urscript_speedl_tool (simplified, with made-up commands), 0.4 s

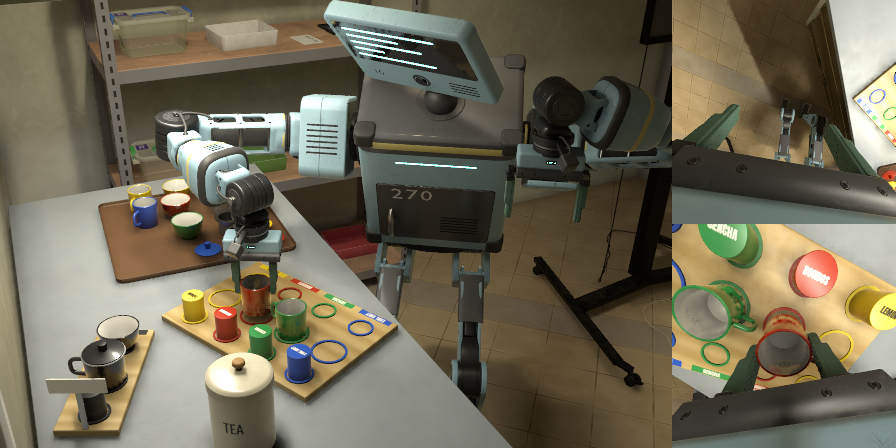R -166 805 1261, 0 100 1, -100 0 5, 61. L 371 597 1181, 0 100 0, -98 0 17, 110. Base. Camera 1654, 0 46 89, 100 0 0

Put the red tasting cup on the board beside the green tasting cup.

right: speedl(in_tool([0.001, 0.000, 0.031, 0.00, 0.00, -0.02]), a=5)
right: rq_move(137)
left: speedl(in_tool([0.000, 0.000, 0.000, 0.00, 0.00, 0.00]), a=5)
left: rq_move(0)
set_base([0.000, 0.000, 0.000])
